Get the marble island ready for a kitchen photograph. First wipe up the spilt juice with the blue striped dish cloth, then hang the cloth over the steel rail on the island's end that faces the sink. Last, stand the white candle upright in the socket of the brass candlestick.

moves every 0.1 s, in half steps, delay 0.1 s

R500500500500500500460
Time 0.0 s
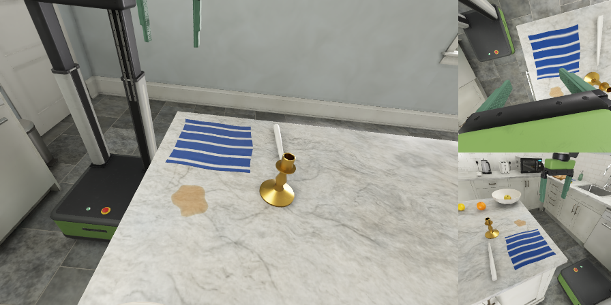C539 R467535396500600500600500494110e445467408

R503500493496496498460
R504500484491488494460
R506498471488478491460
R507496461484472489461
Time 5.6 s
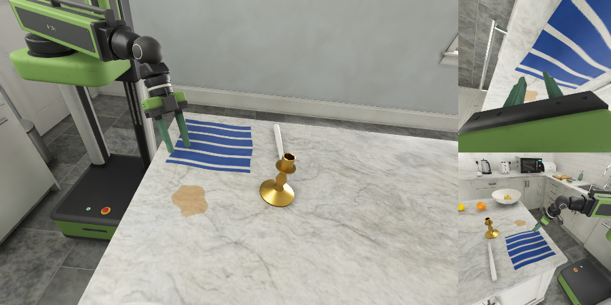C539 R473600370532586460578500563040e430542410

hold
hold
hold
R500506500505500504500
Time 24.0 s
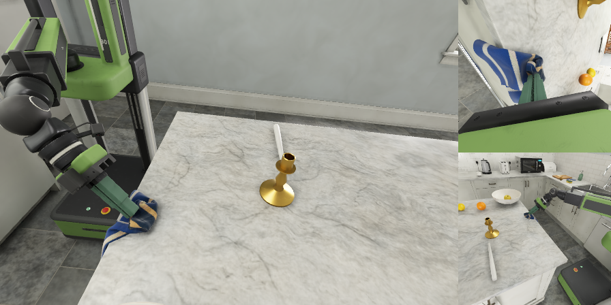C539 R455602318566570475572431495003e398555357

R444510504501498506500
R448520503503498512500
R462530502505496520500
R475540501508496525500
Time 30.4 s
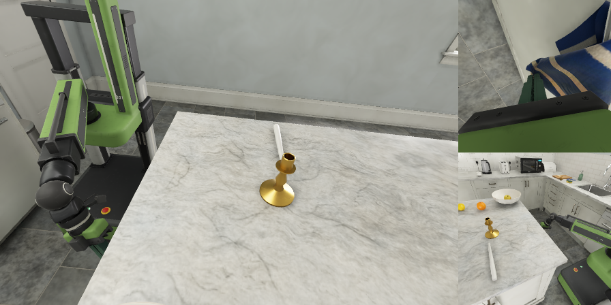C539 R429672319543587476589455495003e390613358

hold
hold
hold
hold
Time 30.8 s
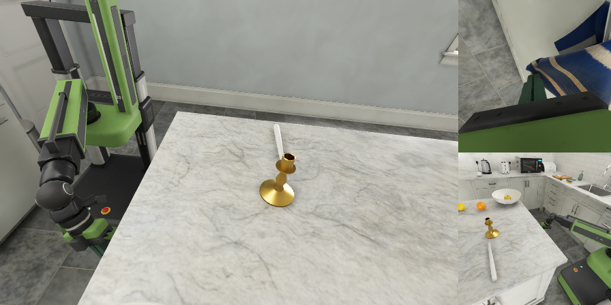C539 R429672319543587476589455495003e390613358

R500500500500500500524
hold
hold
hold
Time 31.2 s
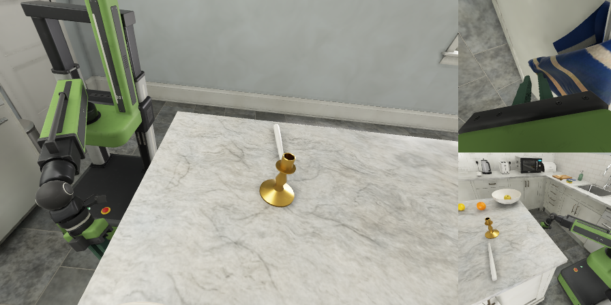C539 R429672319543587476589455495027e390614358

R494500501
R477500509
R456502520
R441504538504498502500
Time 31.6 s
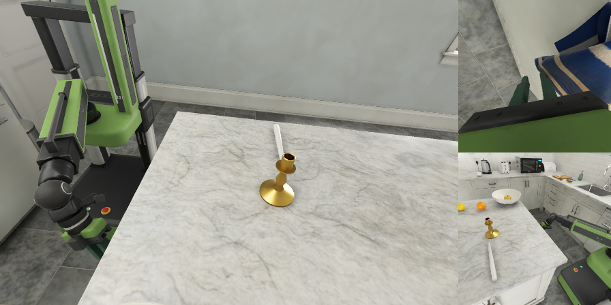C539 R427672320543587476589455495027e389614359

R437508555508496505520
R452514574517494508500
R467518584521492511500
R480518578521492511500
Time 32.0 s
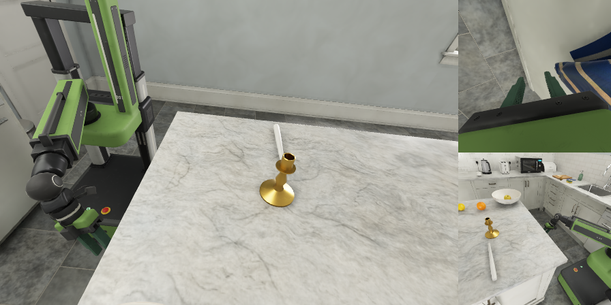C539 R417673330541589482590457494047e381613365

R486514562517492508500
R492508537510496505500
hold
hold
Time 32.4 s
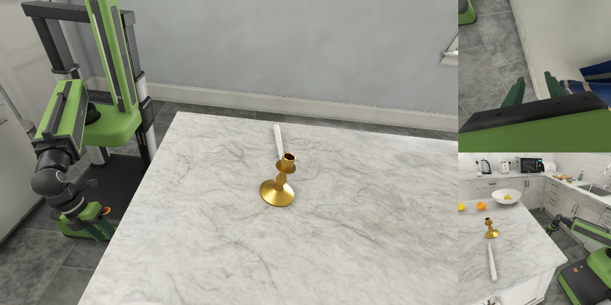C539 R415676340537592492592462494047e380614369

hold
hold
hold
hold
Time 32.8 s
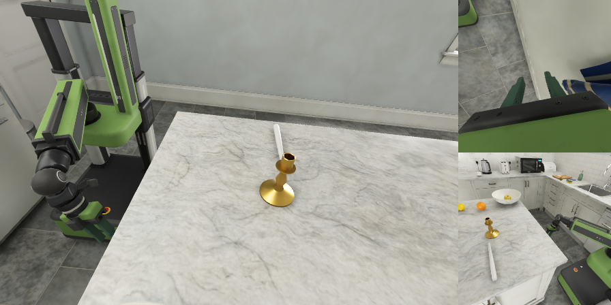C539 R415676340537592492592462494047e380614369

R500496500
R500490500
R500482500e502482499
R500474500e502474499
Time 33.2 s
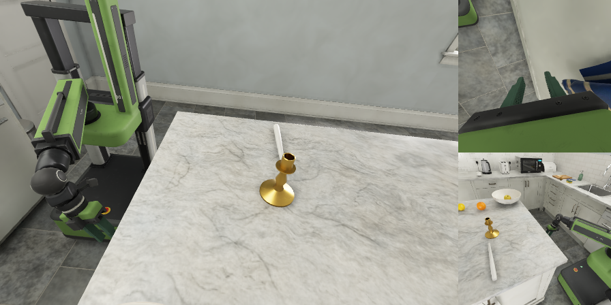C539 R415674340537593492592462494047e381612369

R500464500e502464499
R500454500e502456499
R500446500e499448498
R500438500e497446499
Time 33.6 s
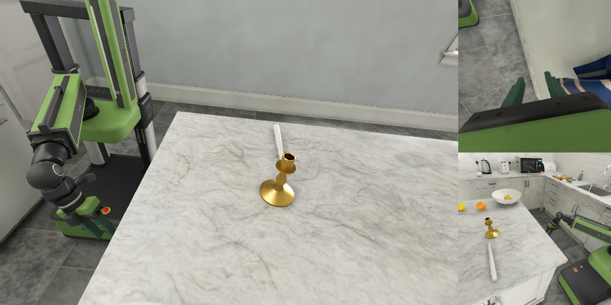C539 R415667340537593492592462494047e381605369

R500430500e492444502
R500432500e494444501
R500432500e496444500
R500436500e499444498
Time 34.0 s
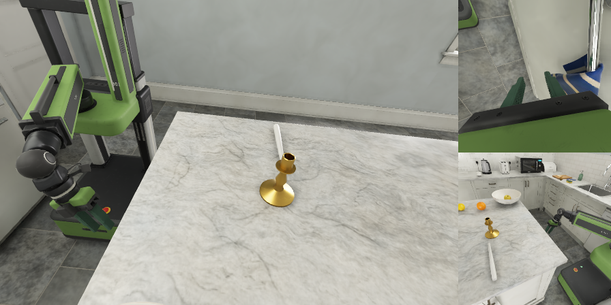C539 R415658340539592492592461494047e380598369

R500434500e499444498
R500434500e499444498
R500434500e499444498
R500434500e499444498
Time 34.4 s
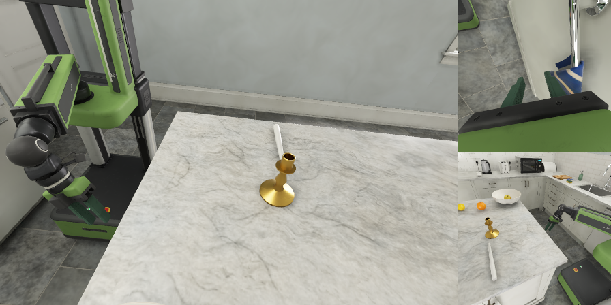C539 R415648340539592492592461494047e380588369

R500434500e499444498
R500434500e499444498
R500434500e499444498
R500434500e499444498
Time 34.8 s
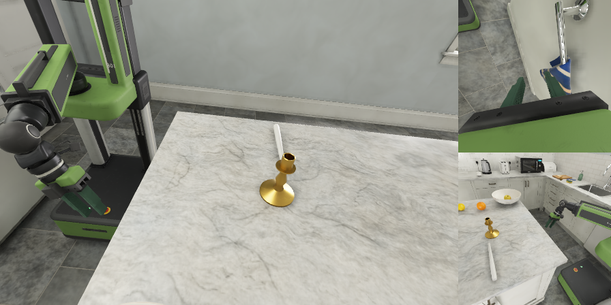C539 R415637340539592492592461494047e380575369

R500434500e499444498
R500436500e502444499
R502434499e499444498
R502434499e499444498
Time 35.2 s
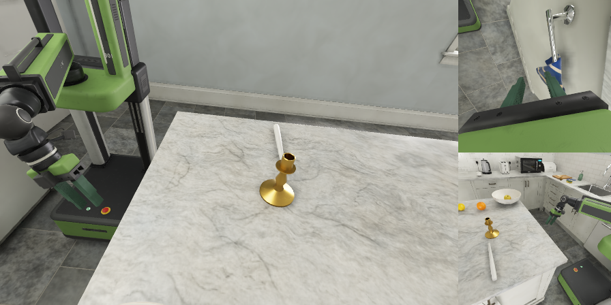C539 R415628340539592492592461494047e380568369

R500434500e499444498
R500436500e500444500
R500434500e499444498
R500434500e499444498
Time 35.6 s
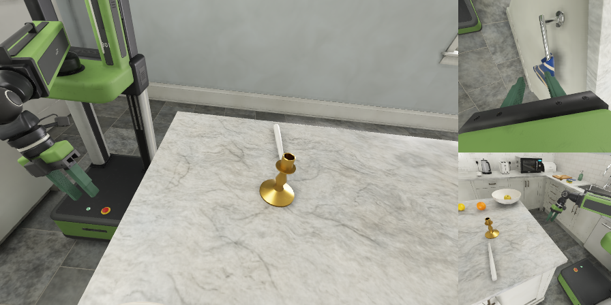C539 R415618340539592492592461494047e380558369

R500434500e499444498
R500436500e499444498
R500434500e499444498
R500436500e501444497
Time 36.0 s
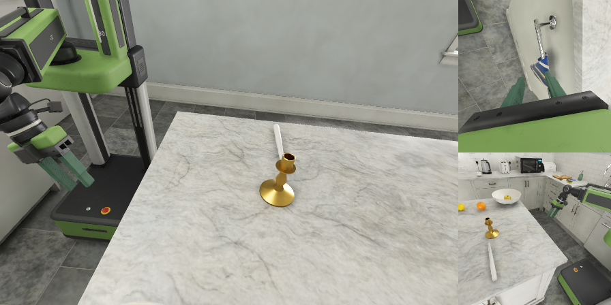C539 R415608340539592492592461494047e380548369

R500436500e499444498
R500440500e503444498
R500446500e505444497
R500454500e507450496
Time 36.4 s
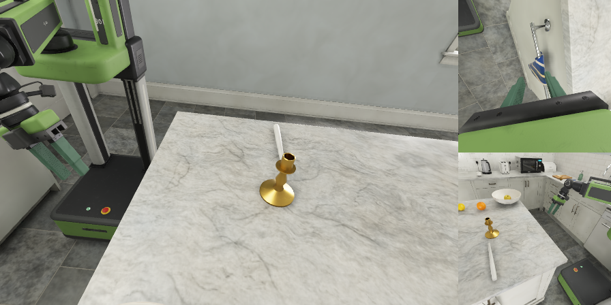C539 R415598341538592492592461494047e380538369

R499466498e505464497
R500478500e502478499
hold
hold
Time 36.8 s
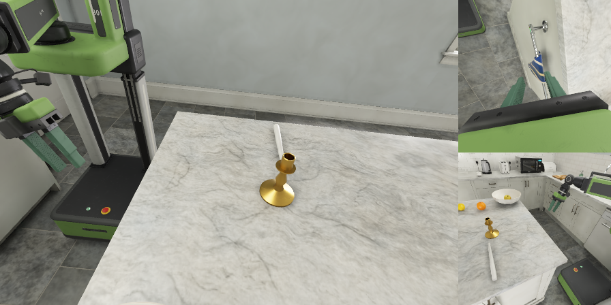C539 R415592341537593492592462494047e381530369

hold
R531500497503498501500
R566502497507498503500
R603504496509498504500
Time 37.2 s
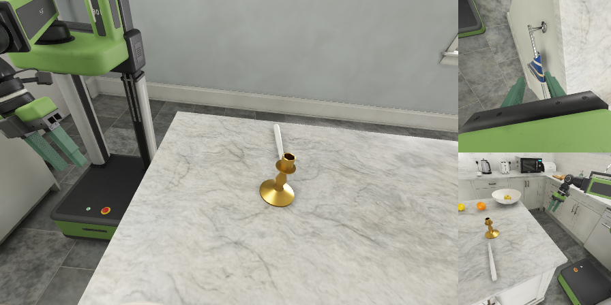C539 R418592340537593493593463494047e382530369

R622504500512498504500
R632504506512498504500
R634504512512498504500
R635502518511498503500
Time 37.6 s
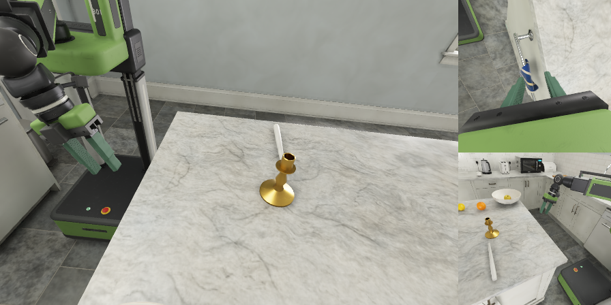C539 R441593341533594500594467493047e406530362

R634502524511498503500
R634502528509498504500
R633502534510498505500
R632502539508498505500
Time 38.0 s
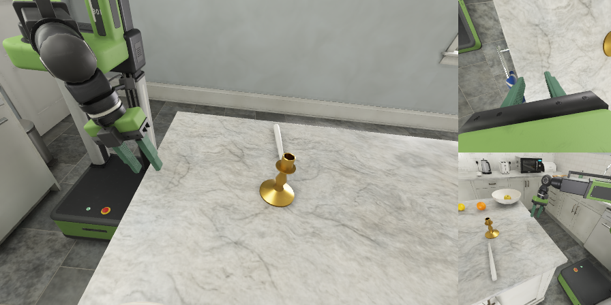C539 R465594345530595506595470492047e428530360

R629502543508498505500
R628502548508498505500
R626502552509498506500
R624502558509498506500
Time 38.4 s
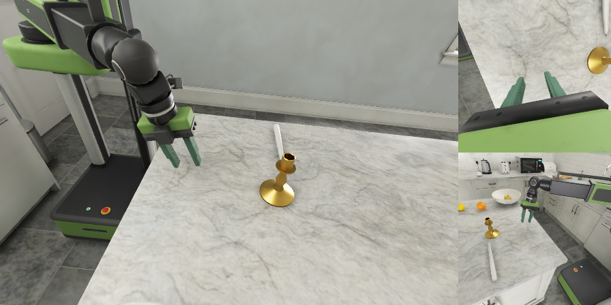C539 R487594353526596511596475492047e451530363

R622502562507500507500
R620502565506500506500
R617502569506500506500
R615502573506498506500
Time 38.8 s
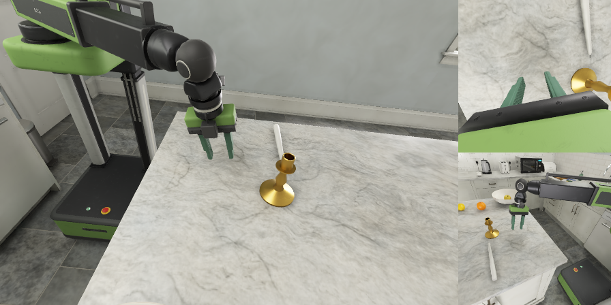C539 R505595363522596514597479491047e468530368

R614502576504498507500
R610500580504498507500
R608500584504500507500
R604500586504500507500
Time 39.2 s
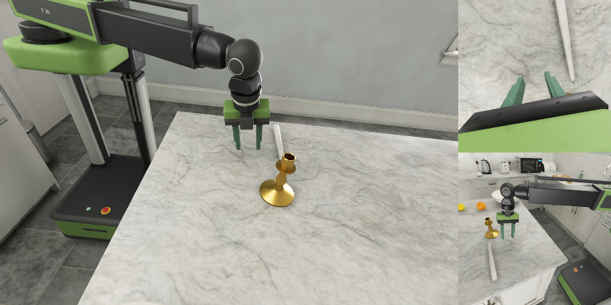C539 R527595378517597517598485491047e494530379

R604500589504500507500
R601502593504498507500
R595502594502498508500
R578500581
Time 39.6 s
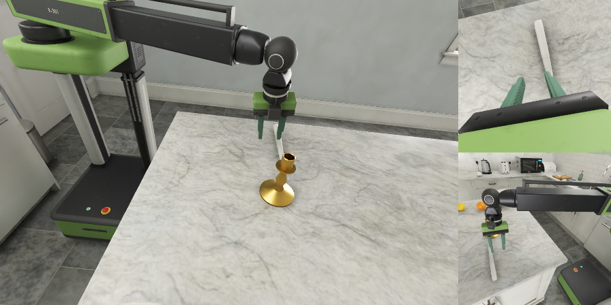C539 R545596394512597519599490492047e514530391

R560500564502500503500
R535498537
hold
R503498505500500500500
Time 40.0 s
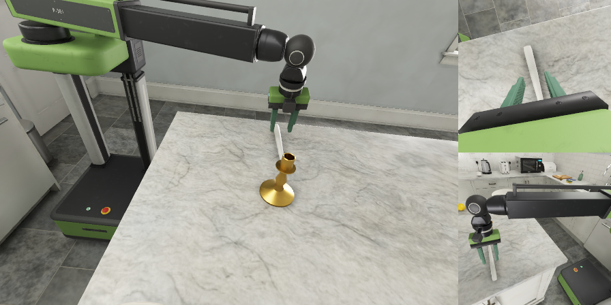C539 R552596402510597520599491492047e522530398

hold
R500498500
hold
R502506499
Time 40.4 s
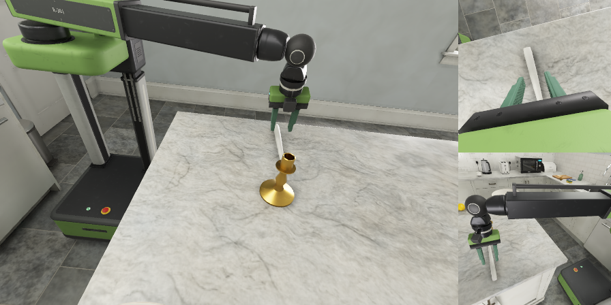C539 R552595403510598520599491492047e522530398

R500518500e500518500
R500536500e500536500
R500550500e498548501
R500554500e500554500
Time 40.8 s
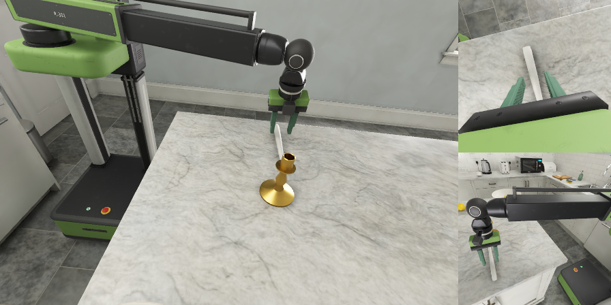C539 R552600403510597520599491492047e522535398

R499546498e500546500
R499528498e499528498
hold
hold
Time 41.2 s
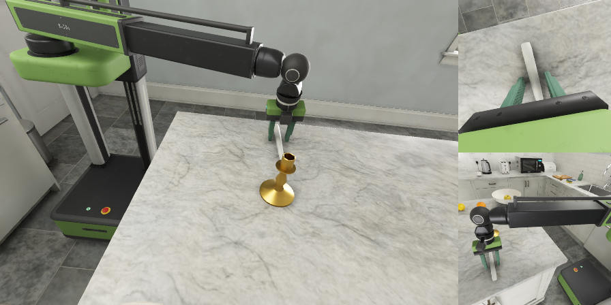C539 R552606402510597520599491492046e522541398

hold
R500500500500500500460
R500500500500500500460
R500500500499500498460
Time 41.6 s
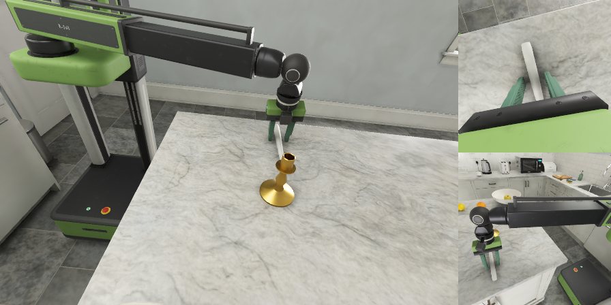C539 R552606402509598520599492492032e523541398

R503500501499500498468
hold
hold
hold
